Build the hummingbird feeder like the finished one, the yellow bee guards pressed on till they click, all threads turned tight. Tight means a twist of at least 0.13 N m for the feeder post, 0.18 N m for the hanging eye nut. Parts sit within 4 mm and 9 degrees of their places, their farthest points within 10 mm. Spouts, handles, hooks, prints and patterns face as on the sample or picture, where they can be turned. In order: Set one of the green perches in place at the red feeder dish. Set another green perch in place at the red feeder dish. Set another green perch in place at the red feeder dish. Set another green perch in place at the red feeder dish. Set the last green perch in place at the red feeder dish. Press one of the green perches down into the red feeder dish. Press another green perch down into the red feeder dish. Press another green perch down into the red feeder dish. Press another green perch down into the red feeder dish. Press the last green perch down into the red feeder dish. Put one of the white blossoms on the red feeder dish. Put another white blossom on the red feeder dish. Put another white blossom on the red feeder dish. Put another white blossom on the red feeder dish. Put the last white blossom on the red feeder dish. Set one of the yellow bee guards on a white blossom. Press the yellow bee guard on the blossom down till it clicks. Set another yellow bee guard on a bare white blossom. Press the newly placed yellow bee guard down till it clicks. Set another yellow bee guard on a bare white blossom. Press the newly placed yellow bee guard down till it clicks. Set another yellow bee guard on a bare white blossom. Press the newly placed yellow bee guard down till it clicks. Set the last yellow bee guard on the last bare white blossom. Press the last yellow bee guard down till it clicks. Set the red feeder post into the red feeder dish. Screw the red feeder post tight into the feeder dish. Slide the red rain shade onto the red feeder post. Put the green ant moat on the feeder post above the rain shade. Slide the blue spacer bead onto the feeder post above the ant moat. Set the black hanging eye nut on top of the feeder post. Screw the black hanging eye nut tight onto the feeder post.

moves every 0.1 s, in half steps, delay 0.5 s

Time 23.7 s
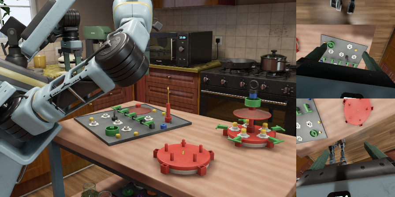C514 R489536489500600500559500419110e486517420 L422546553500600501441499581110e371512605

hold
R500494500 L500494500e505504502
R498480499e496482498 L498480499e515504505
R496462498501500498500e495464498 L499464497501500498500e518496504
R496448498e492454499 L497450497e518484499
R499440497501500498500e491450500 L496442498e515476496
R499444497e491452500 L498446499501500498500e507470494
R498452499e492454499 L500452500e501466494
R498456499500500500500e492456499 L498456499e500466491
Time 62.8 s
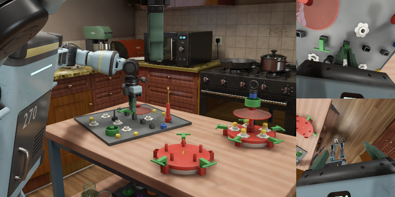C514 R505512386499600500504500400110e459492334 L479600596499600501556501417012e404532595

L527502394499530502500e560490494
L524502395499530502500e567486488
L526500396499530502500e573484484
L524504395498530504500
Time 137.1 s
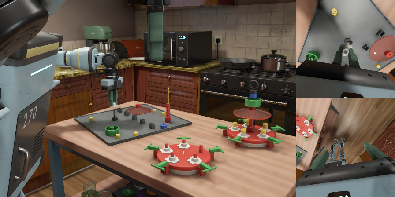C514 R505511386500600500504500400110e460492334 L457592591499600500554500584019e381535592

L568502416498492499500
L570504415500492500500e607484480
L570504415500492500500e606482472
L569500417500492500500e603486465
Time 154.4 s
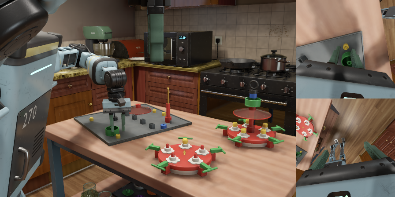C514 R505512386500600500504500400110e459492334 L467606538499600501401499488033e418532594

hold
L500500500500500500467
hold
hold
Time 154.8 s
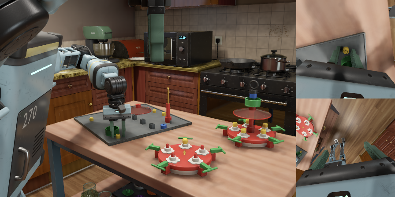C514 R505512386500600500504500400110e459493334 L467611538500600501401500487033e419534593

hold
hold
hold
L501488498
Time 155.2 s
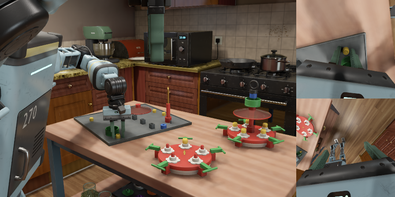C514 R505512386500600500504500400110e459493334 L467612538500600501401500487022e420534593

L507474494500502500500
L521464481500506500500
L538460462500512500500e560482483
L557468444502516501500
L569478432500520500500
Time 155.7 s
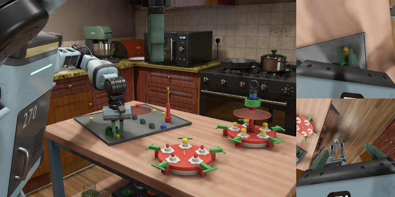C514 R505512386499600500504500400110e459493334 L467612538500600501401500487017e420534593

L574484426500522500500
L577486425500522500500
L575486424498522499500
L574486426498522499500
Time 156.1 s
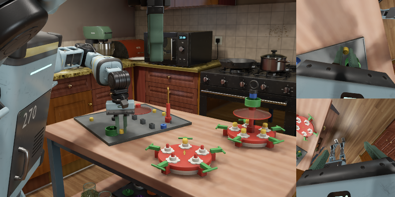C514 R505512386500600500504500400110e459493334 L473604532500600502400500494017e426532592

L576486426498522499500e577488429
L576488426501522498500
L574488428501522498500
L567490433500520500500
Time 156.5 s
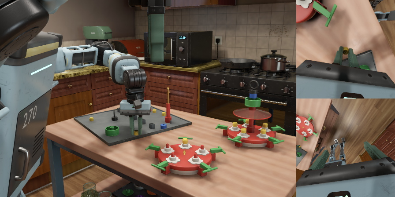C514 R505512386499600500504500400110e460493334 L489601517499600502400499510017e448529581

L553492449498516499500
L534498467499510497500
L515500485
L504500495500502500500
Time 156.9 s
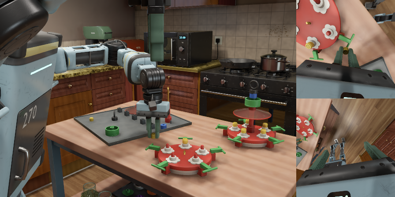C514 R505512386500600500504500400110e459492334 L506598501500600502404499526017e465527566

hold
L500500500500500500500
hold
L500506500
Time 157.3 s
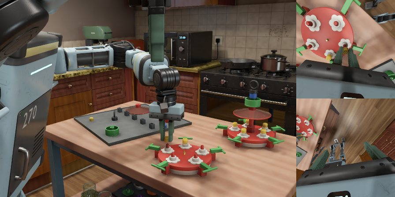C514 R505512386499600500504500400110e459492334 L516597491500600501407500536017e474528554

L500512500
L500514500
L500512500
L500514500
L500516500
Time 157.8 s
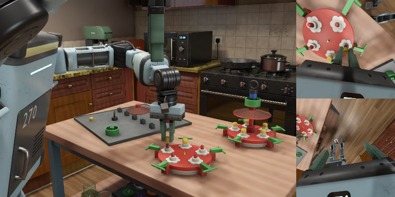C514 R505512386499600500504500400110e459492334 L516596491500600501407500536017e475528553

L500514500
L500510500
hold
hold
